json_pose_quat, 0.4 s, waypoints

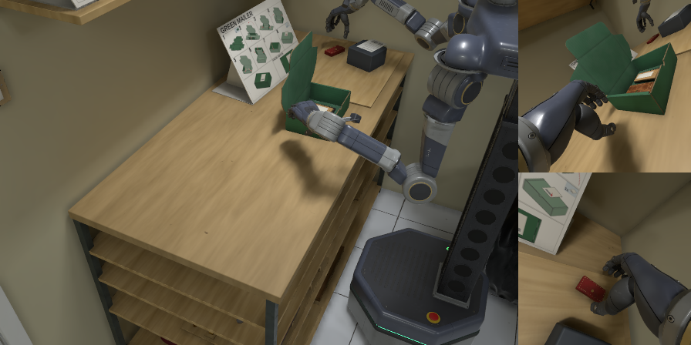R 604 -536 932, 1 -1 -100, 94 -34 1, 72, tips 15 3 124, 21 90 126, 4 90 125, -13 90 122, -27 89 109. L 483 151 914, 34 -36 -87, -59 63 -50, 45, tips 15 -17 124, 21 -77 125, 4 -77 125, -13 -78 121, -28 -80 109. Base. Camera 68 1361 1762, 33 -70 -64, -90 -43 0
{"right": {"position": [0.604, -0.536, 0.932], "rotation": [0.006, 0.819, 0.574, 0.000], "gripper": 0.072, "thumb": [0.015, 0.003, 0.124], "index": [0.021, 0.090, 0.126], "middle": [0.004, 0.090, 0.125], "ring": [-0.013, 0.090, 0.122], "little": [-0.027, 0.089, 0.109]}, "left": {"position": [0.483, 0.151, 0.914], "rotation": [0.094, -0.354, 0.899, -0.240], "gripper": 0.045, "thumb": [0.015, -0.017, 0.124], "index": [0.021, -0.077, 0.125], "middle": [0.004, -0.077, 0.125], "ring": [-0.013, -0.078, 0.121], "little": [-0.028, -0.080, 0.109]}, "base": [0.000, 0.000, 0.000]}

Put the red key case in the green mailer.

{"right": {"position": [0.609, -0.546, 0.919], "rotation": [0.010, 0.826, 0.564, 0.000], "thumb": [0.015, 0.004, 0.124], "ring": [-0.013, 0.090, 0.121], "little": [-0.028, 0.092, 0.108]}, "left": {"position": [0.482, 0.151, 0.914], "gripper": 0.046, "index": [0.021, -0.078, 0.126], "ring": [-0.012, -0.078, 0.122]}}
